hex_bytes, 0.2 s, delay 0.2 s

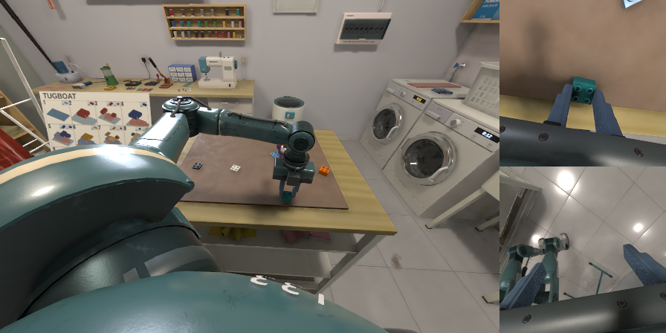R 485 233 -183, 0 100 0, 71 0 -71, 110. L 124 422 355, -1 100 0, 99 1 -17, 30. Base. Head 45 41. Camera 462, 0 66 75, 100 0 0

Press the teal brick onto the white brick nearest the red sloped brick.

800800800800800800000800800800800800800FFF800800800800800
